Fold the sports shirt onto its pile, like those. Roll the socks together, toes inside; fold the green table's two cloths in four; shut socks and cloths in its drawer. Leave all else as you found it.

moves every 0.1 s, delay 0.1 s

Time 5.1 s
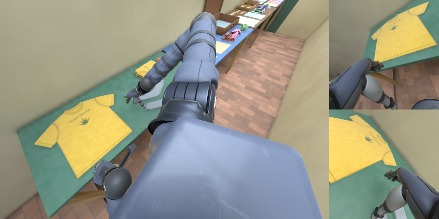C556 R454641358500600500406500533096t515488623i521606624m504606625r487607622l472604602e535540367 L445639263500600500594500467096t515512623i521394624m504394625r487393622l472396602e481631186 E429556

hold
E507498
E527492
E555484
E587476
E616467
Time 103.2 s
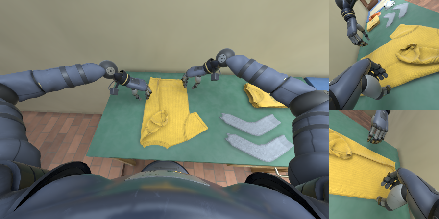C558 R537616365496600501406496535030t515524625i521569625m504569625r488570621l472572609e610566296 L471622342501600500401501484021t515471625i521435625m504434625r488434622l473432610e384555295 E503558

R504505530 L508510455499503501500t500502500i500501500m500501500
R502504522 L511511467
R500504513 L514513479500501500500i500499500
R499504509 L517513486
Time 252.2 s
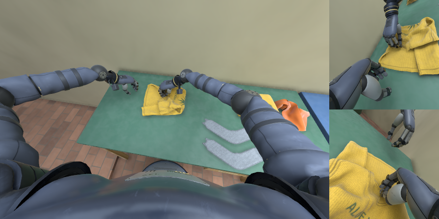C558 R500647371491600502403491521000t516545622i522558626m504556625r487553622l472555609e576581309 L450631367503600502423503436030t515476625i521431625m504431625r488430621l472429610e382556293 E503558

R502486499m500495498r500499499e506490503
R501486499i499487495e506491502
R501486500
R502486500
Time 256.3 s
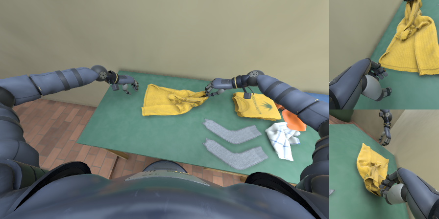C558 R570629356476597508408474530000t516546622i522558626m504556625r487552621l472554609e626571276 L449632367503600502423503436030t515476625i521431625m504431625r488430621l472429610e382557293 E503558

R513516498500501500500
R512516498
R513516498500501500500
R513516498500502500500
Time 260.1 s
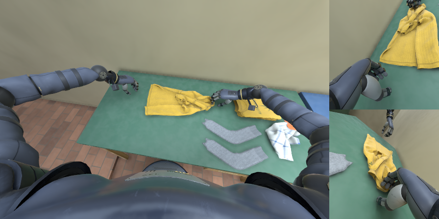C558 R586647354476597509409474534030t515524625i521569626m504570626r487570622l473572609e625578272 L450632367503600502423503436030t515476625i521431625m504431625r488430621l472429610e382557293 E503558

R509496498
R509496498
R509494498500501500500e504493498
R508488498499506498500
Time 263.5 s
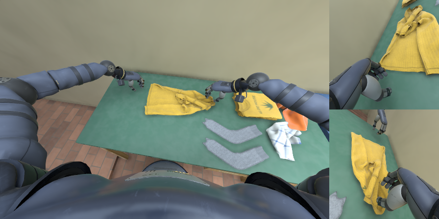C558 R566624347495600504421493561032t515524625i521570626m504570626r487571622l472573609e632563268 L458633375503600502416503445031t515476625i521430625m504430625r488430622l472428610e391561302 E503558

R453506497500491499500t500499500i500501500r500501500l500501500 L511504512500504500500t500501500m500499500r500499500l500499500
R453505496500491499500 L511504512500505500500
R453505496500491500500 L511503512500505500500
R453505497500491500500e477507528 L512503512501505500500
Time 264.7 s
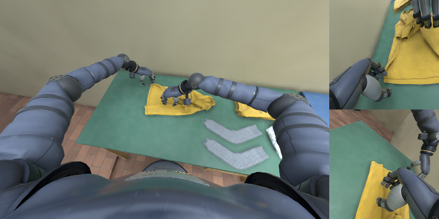C558 R505632343498600500403498525035t515522624i521572626m504572626r487572622l472574609e599575301 L473637391504600501407504463034t515478625i521429626m504428625r488428622l472426610e416570315 E503558

R475508500 L506506503
R481509501 L505506501
R482509501 L505506501
R481509501 L505507501
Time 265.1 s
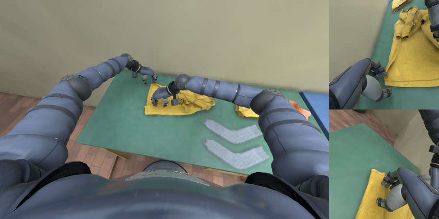C558 R493635343498600500402498521035t515522624i521572626m504572626r487572622l472574609e589577306 L475640393503600501406503466034t515478625i521429626m504428625r488428622l472426610e423571317 E503558

R481509502 L504507502
R481509501 L504507502
R481509501 L505507501
R481509501 L505507501
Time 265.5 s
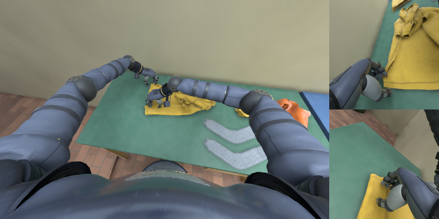C558 R485639343498600500402498521035t515522624i521572626m504572626r487572622l472574609e581580308 L478643394503600501406503466034t515478625i521429626m504428625r488428622l472426610e427573317 E503558

R482509501 L505506501
R489507501 L503505501
R496505500
R500504500 L500502500
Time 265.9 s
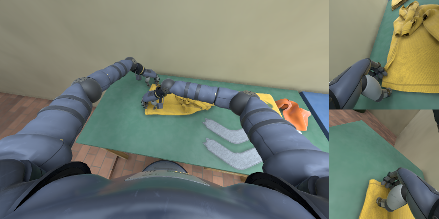C558 R478643344498600500402498521035t515522624i521572626m504572626r487572622l472574609e574582308 L479645394503600501406503466034t515478625i521429626m504428625r488428622l472426610e431575317 E503558

R501503499
R500503500 L500502500
R500504500 L500502500
R500504500 L500502500
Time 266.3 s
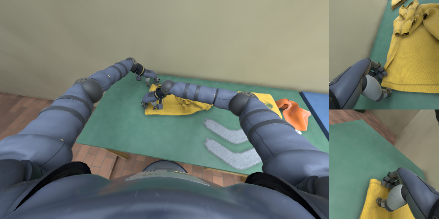C558 R478644344498600500402498521035t515522624i521572626m504572626r487572622l472574609e574583308 L479646394503600501406503466034t515478625i521429626m504428625r488428622l472426610e431575317 E503558

R500503500 L499502500
R500503500 L500502500
R500504500 L500502500
hold
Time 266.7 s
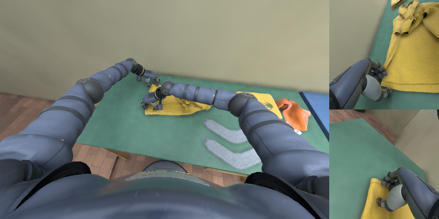C558 R478646344498600500402498521035t515522624i521572626m504571626r487572622l472574609e573584308 L479647394503600501406503466035t515478625i521429626m504428625r488428622l472426610e432576317 E503558

Li499500500
L500502500t501500500
Rm501501500 Li499499500
Rt500501500i500499500m500499500r500496500l500496500 Lt501499500i500501500r500503500l500502500
Rt501507499i500496499m500498499r500493500l500493500 Lt501493499i500504500m500502500r500506500l500506500
Rt501512498i499494499m500496499 Lt501487497i500507499m500503499
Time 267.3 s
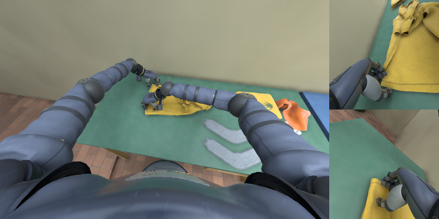C558 R478646344498600500402498521034t515522624i521572626m504571625r487572622l472574609e573584308 L479647395503600501406503466035t515478625i521428625m504428625r488428622l472426610e432576318 E503558

Rt501515497i499492499m500496499 Lt502482496i500509498m500505499r500504500
Rt501514496i500493498m500496499r500498500l500498500 Lt501484496i500509498m500505499r500503500l500503500
Rt501513496i500492498m500495499r500497500l500498500 Lt501489497i500508498m500505499r500503500
Rt501510497i500493498m500495499r500497500l500497500 Lt500492497i500507498m500504499r500504500l500503500
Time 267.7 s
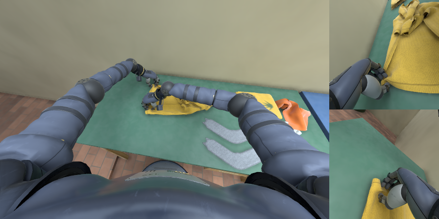C558 R478646344498600500402498521016t516535622i521565624m504567624r487565622l472567609e573584308 L479647394503600501406503466012t516462621i521437624m504433624r488434622l472432610e432576317 E503558

Rt501509498i500494499r500497500 Lt500495499i500505499m500504500l501503500
Ri500495499m500496500r500498500l500497500 Lt500496499i500504499m500503500r500503500l501503500
Rt501506498i500495499m500496500r500497500l500497500 Lt500495499i500504499m500503500r500502500l500503500
Rt501507498i500494499m500496500r500497500l500497500 Lt501494498i500506499m500504499r500503500l500503500
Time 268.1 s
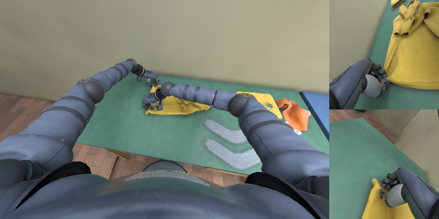C558 R478646344498600500402498521003t516543620i521560623m504562623r487562622l472564609e573584308 L479647394503600501406503466001t516456620i521441623m504437624r488438622l473436610e432576317 E503558

Rt501508497r500497500l500497500 Lt501494498l500503500
Ri499493498m500497499r500497500 Lt501493498i500507499r500503500
Rt501509497i499492498m500497500l500497500 Li499507498m500502500l500502500
Rr500498500 Lt501492497i499508498m500502500r500502500l500502500
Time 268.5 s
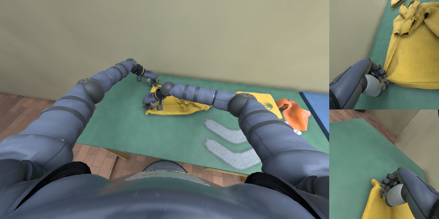C558 R478646344498600500402498521000t516544620i521559624m504559624r487558622l472560609e573584308 L479647394503600501406503466000t517455620i521442624m504441623r488441622l473439610e432576317 E503558

Rm500497500 Lt501491496m500503500r500502500l500502500
Rt501510496i500491497m500496499r500498500l500498500 Li500509497l500502500
Rr500498500 Lt501490496r500502500
Rt501511496i500490497 Li500509497m500502500l500502500
hold
Rm501497499r500499500l501499500 Lt501490496i499510497m500502499r500501500
Rt501512495i499490497m501496499r500498500 Lt501489496m500502499r500501500
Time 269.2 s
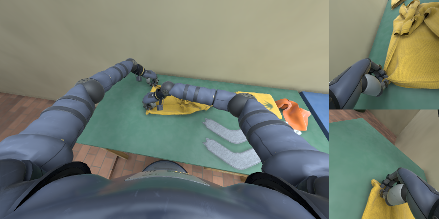C558 R478646344498600500402498521000t516544621i521558625m504557624r487555622l472557609e573584308 L479647395503600501406503466000t516455621i521442625m504444624r488445622l472444610e432576317 E503558

Rl500498500 Ll500501500
Ri499489496 Lm500502499r500501500
Rm500496499 Li500511496m500503499r500501500
R501501500 L500501500t501488495
R501497499 L501497500r500501500l500501500
R501493499t501513495m500496498r500499500e502493503 L502492499
R500490499 L503488499e492491502
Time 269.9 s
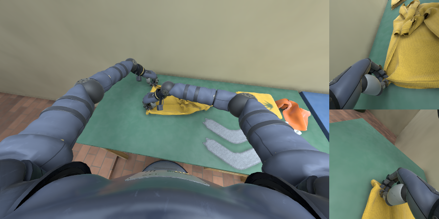C558 R478646344498600500402498521000t516544622i521558625m504556625r487553622l472555609e574584308 L479647394503600501406503466000t516455621i522442625m504445624r488447622l472445610e432576317 E503558

R500488498i499489496 L503487499e493490502
R500488497l500499500 L503488499i498512496e495492502
R500489498m500496498 L503488500
R500489499t502513494i500488496 L503488500
